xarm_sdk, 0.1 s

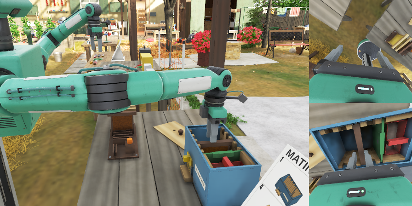R 760 -311 168, -1 0 -100, -8 -100 0, 25. L 382 461 381, 0 0 -100, 34 -94 0, 110. Base. Camera 410 -1004 576, 20 92 -35, 98 -21 -1
right.set_servo_cartesian([760.4, -311.2, 168.4, 179.8, 0.3, -4.6])
right.set_gripper_position(194)
left.set_servo_cartesian([381.9, 461.1, 381.3, 179.8, 0.1, 20.1])
left.set_gripper_position(850)
base.move(0.0, 0.0, 0.0)

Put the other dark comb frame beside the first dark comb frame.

right.set_servo_cartesian([744.2, -289.5, 195.7, 179.8, 0.3, -4.6])
left.set_servo_cartesian([381.6, 461.3, 381.3, 179.9, 0.1, 20.1])
